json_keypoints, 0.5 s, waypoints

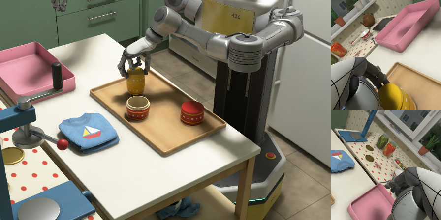R 495 -444 314, 0 0 -100, 100 0 0, 104, tips 9 -10 133, 25 112 135, 7 113 135, -11 113 131. L 477 -181 103, 0 1 -100, -77 64 0, 56, tips 12 -13 134, 25 -85 135, 6 -85 135, -11 -46 60. Camera 1885 823 1127, -70 -43 -57, -54 84 3
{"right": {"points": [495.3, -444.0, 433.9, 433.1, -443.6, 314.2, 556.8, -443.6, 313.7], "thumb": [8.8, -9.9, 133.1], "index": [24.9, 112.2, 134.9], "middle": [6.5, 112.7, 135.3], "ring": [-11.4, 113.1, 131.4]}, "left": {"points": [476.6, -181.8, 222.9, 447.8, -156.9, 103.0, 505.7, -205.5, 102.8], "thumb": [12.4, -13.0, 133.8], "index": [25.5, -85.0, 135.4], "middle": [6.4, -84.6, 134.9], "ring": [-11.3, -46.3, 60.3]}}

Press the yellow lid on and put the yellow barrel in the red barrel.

{"right": {"points": [494.2, -443.1, 434.9, 432.2, -442.9, 315.0, 555.9, -442.9, 314.9]}, "left": {"points": [543.0, -126.6, 273.7, 520.1, -106.7, 153.8, 566.3, -145.5, 153.7], "thumb": [14.4, -39.5, 129.8], "index": [24.8, -72.5, 133.4], "middle": [6.4, -71.1, 132.0], "ring": [-11.2, -45.7, 60.5]}}
